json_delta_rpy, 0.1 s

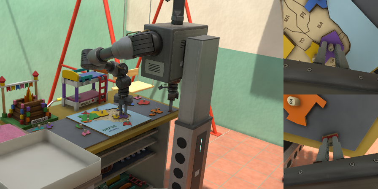R 226 -300 32, 0 0 -100, 50 -87 0, 11. L 375 17 37, 4 -10 -99, -91 -41 0, 21. Base. Camera -889 1477 798, 58 -75 -31, -78 -63 7

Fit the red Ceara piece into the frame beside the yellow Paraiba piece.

{"right": {"position": {"x": 0.0, "y": 0.0, "z": 7.0}, "grip": 0.00}, "left": {"position": {"x": 0.0, "y": -0.1, "z": 6.0}, "grip": 0.23}}
